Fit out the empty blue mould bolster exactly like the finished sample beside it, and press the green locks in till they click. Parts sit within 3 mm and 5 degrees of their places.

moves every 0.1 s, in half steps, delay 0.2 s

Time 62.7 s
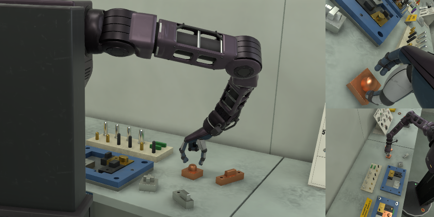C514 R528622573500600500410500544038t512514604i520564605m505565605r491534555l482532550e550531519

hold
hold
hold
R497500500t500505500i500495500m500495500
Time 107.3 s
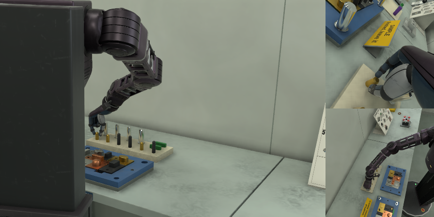C514 R442623641500600500413500550007t513526604i513552605m505537562r492534555l482533550e490552577

Rt499500500i500501500m500500501r500500501l500500501
Rt500502499i500498499m500500498r500500498l500500499
Rt500501499i500499499m500500497l500500498
Rt500504499i500496499r500500497
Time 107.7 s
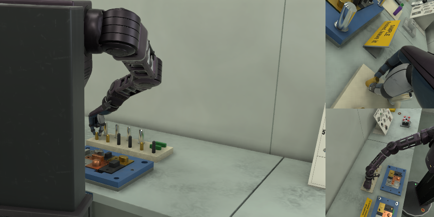C514 R442623641500600500413500550004t513528604i513551605m505537562r492534555l482533550e489552577

Rm500500497l500500498
Rr500501498
R497498497l500500498
R499496498
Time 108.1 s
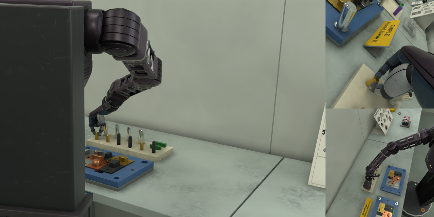C514 R442623641500600500413500550002t513528604i513550605m505537559r492534552l482533547e489552577

R499488498
R497478497t501504499
R499460496
R499444490500498500500e536458508
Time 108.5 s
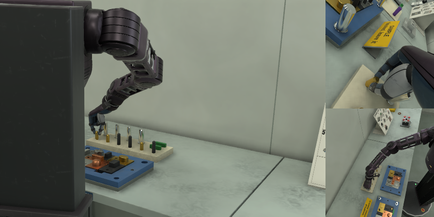C514 R442622641500600500413500550002t513528604i513550605m505537558r492535551l482533546e490551577

R498434464500490500500t501505499i501496499m500500499r500500499l500501500
R497438433500480500500t500506499i501495499m500500498l500501499
R498458403498470501500i501494498r500500498
R498478385497462500500t500507498i501492498m500500498r500501498l500500499e565480475
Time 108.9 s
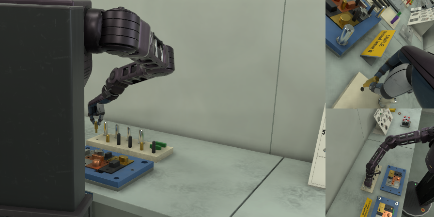C514 R442610636500600501411500546002t513529604i513550605m505537557r492535551l482534546e499543578

R497492378497460500500i501492497m500500498l500501498e555484475
R495500376500460500500t501508497m500500498r500501498
R495502376498460501500m500501498
R497504375497458500500
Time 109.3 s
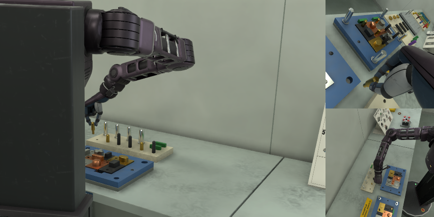C514 R442606613500600501402500521001t513529604i513549605m506537555r492536549l482535544e513538573

R497506378497458500500
R498508382499462498500e521502482
R495516398499468498500e514504488
R497524418498472501500e505514490
